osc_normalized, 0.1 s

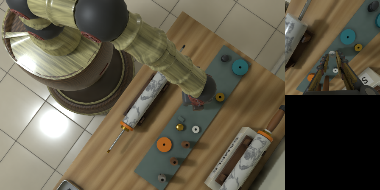R 561 74 67, 7 -5 -100, 78 63 2, 26. Base. Camera 467 -99 1352, -6 7 -100, 83 56 -1

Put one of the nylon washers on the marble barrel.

[-0.025, -0.115, 0.021, 0.090, 0.038, -0.035, 0.69, 0.000, 0.000, 0.000]
